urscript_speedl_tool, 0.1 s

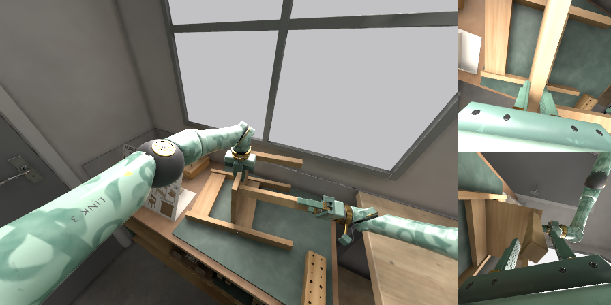R 249 473 332, -96 -1 29, -12 -91 -40, 62. L 43 464 451, 0 100 2, 96 0 -29, 20. Base. Head 3 36. Camera 735, 0 59 81, 100 0 0

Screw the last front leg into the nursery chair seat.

speedl(in_tool([0.003, 0.006, -0.004, -0.02, 0.01, -2.16]), a=5) # right
rq_move(112) # right
speedl(in_tool([0.000, 0.000, 0.000, 0.00, 0.00, 0.00]), a=5) # left
rq_move(255) # left
set_base([0.000, 0.000, 0.00])
set_head([0.00, 0.00])
